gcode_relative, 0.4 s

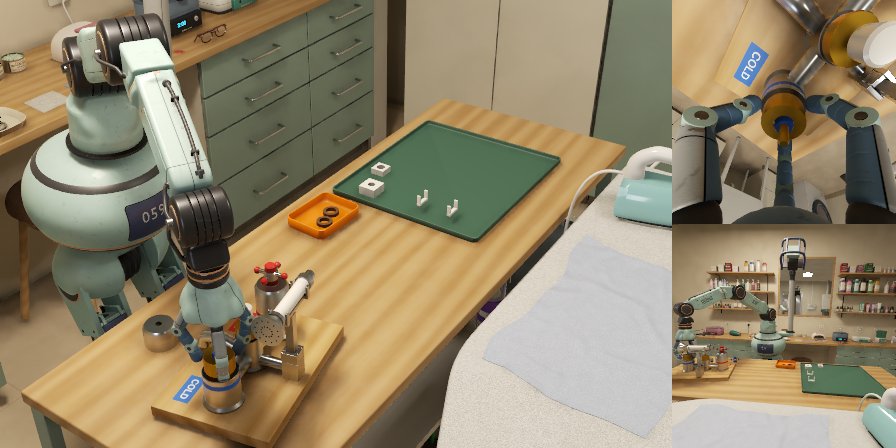R 576 -326 109, 0 0 -100, 94 34 0, 53, tips 0 -35 146, 29 17 147, -29 18 147. Base. Camera 1333 -1034 996, -50 67 -54, 81 59 -2

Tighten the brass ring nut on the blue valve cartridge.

G91 G1 X0.0 Y0.0 Z0.0 A0.1 B0.0 C43.8 S43.6
M100 (thumb) 0.0 5.4 0.0
M100 (index) -4.4 -2.1 0.0
M100 (middle) 5.2 -3.2 0.0
